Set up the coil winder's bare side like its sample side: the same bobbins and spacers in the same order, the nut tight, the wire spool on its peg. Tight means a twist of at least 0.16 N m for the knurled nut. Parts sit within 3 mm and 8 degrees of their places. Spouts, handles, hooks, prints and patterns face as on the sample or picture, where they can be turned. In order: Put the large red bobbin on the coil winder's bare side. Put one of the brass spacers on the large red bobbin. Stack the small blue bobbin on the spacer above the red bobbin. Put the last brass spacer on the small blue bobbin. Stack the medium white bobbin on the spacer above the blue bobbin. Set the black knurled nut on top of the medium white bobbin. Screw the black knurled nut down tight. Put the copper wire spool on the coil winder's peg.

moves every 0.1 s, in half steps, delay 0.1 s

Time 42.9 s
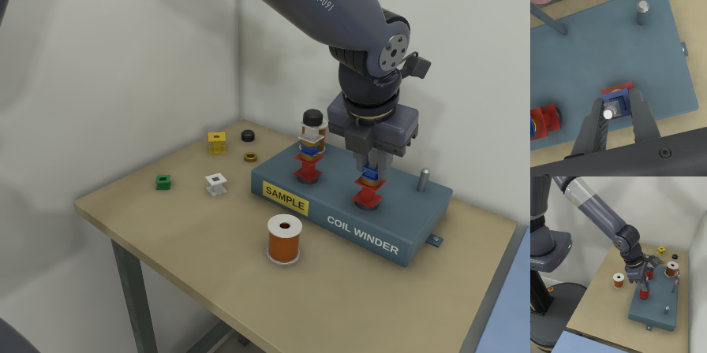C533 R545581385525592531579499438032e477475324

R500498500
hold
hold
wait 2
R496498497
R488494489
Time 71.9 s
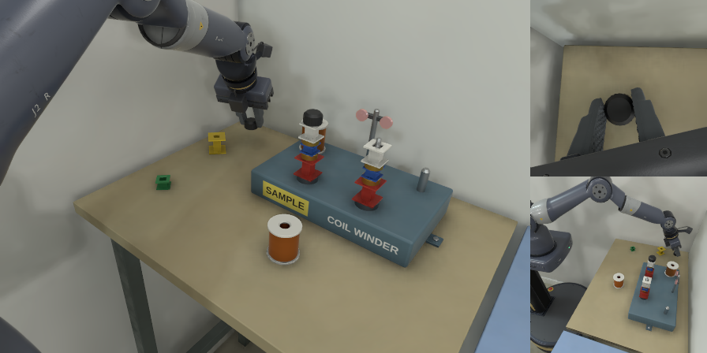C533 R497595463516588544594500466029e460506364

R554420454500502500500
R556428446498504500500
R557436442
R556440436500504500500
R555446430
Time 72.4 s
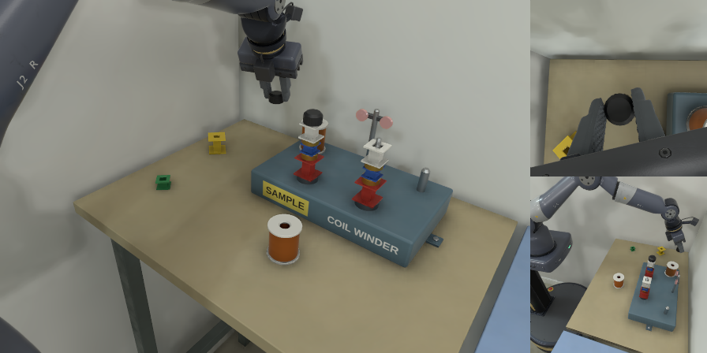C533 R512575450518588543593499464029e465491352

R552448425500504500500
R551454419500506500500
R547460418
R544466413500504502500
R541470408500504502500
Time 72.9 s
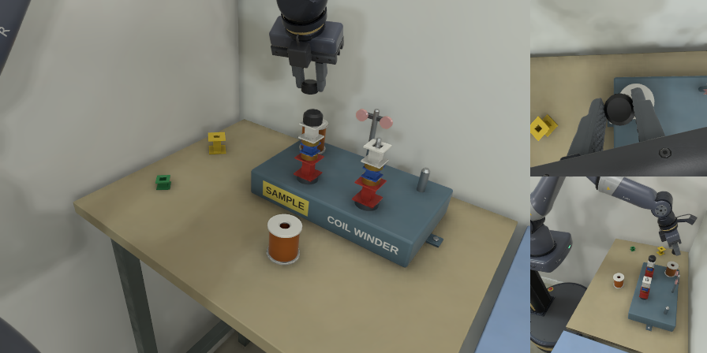C533 R527562426519588543592500460029e468478337

R537474408500504500500
R536480405500504500500
R532486402500504500500
R532492400
R534502405498502500500
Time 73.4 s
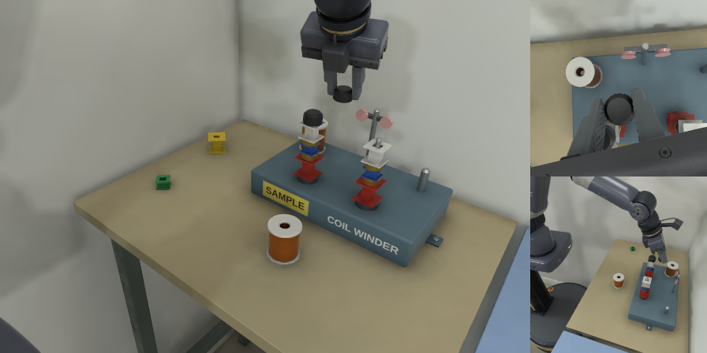C533 R536557402520588543590500457029e469469322

R535512417498502500500
R535518446500502500500
R530518471
R519512487
hold
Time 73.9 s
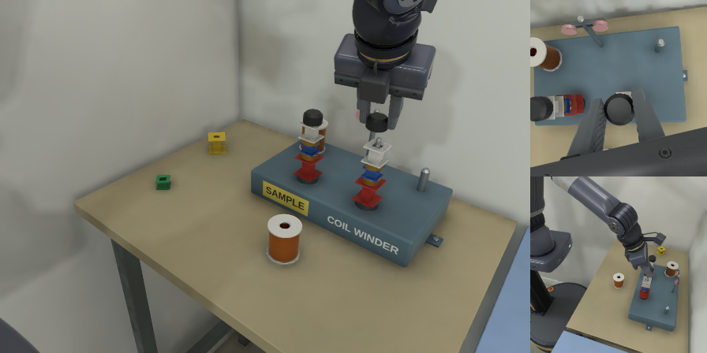C533 R545561386521588542590500456029e473469317

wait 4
R498500500
hold
hold
R498498500
hold
R498500500
R498506498
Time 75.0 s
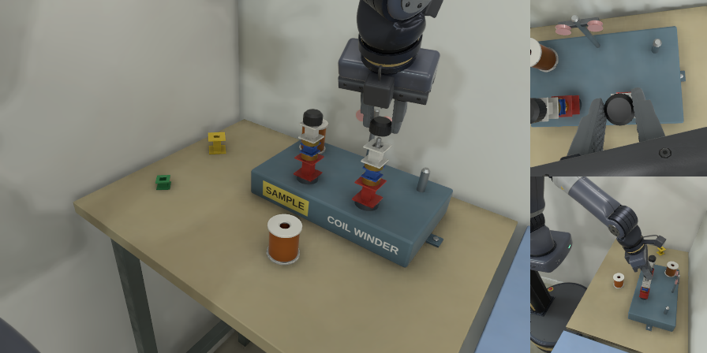C533 R545562386521588542590500456029e473469318

R498512498
R498512498
R498512500
R500510500
R498510498500502500500
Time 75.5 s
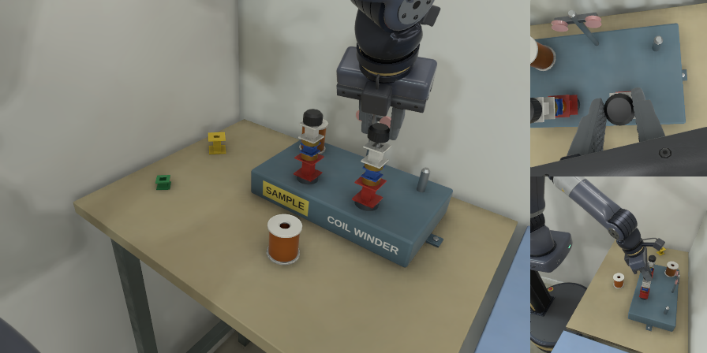C533 R545564386522588542590499456029e474470318

R498510498500516500500
R498504498500528502500
R498502498500534502500
R498502498500534500500
R499502496500536500500
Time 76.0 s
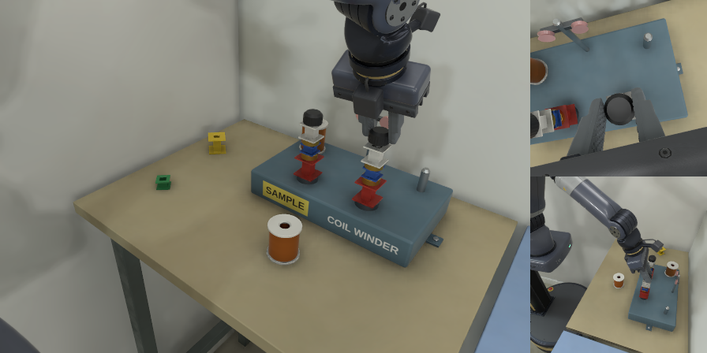C533 R546565386530588537578499438029e471469320

R499502496498536502500
R499502496498534502500
R499502496500534500500
R499502496500536500500
R499502496500536500500
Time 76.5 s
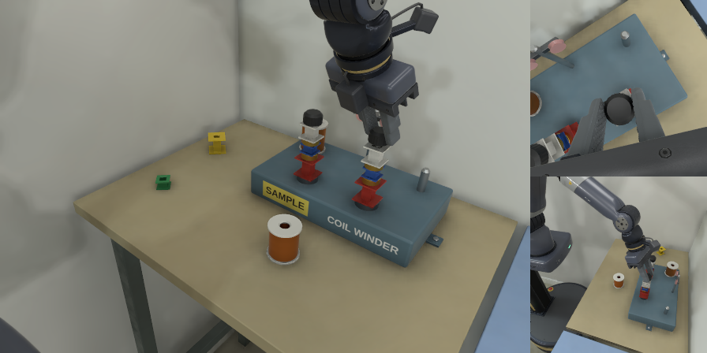C533 R546565386540588526554500416029e469469322

R499502496500536500500
R499502496498534500500
R499502496500520500500
hold
hold
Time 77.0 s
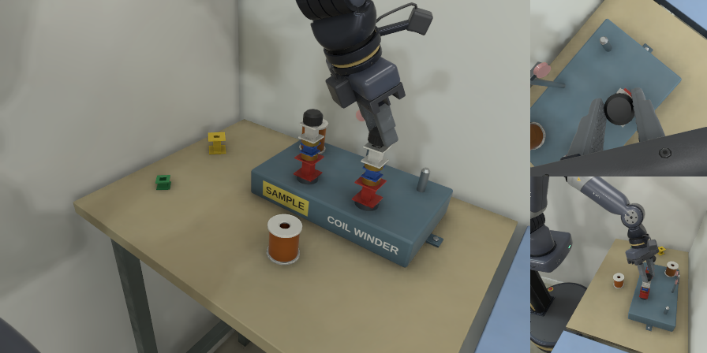C533 R546566386546588515531500405029e468470325

R498502498500502502513
hold
R498498498500500500500
hold
hold
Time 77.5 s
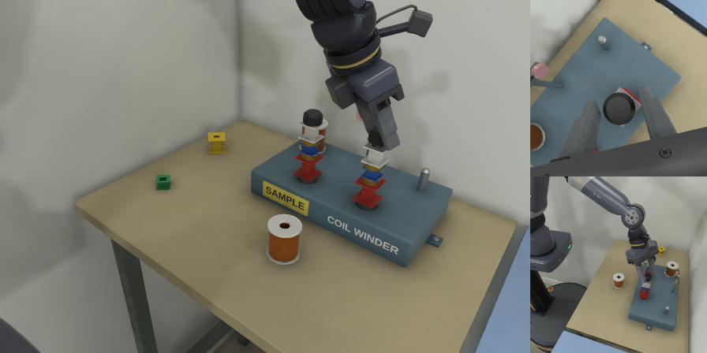C533 R546566385545588514530500405042e468470325

hold
R500498498500500502500
R498500498496500511500
R496502497494500521500
R496502499490500529500
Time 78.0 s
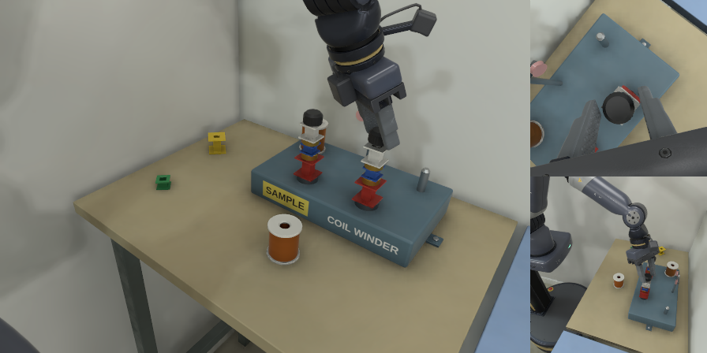C533 R546566385537592512530500405042e470472326

R496502497489500534500
R496502497489500536500
R494500499489500534500
R494498499492500529500
R496498497493492525500
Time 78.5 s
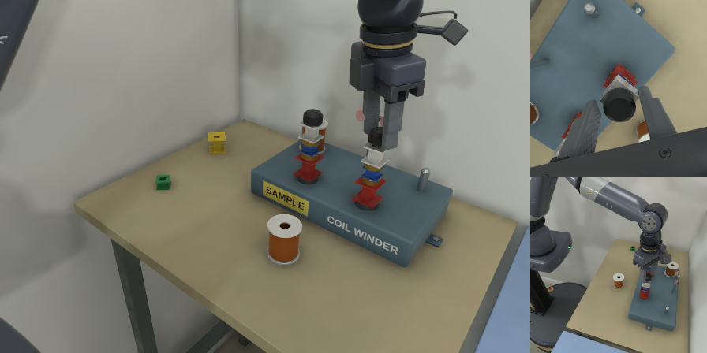C533 R545567385507600502531500405042e480481331

R498498498495454515500
R498498498499414506500
R496498497500396500500
R498498498502390500500
R500498498502392500500
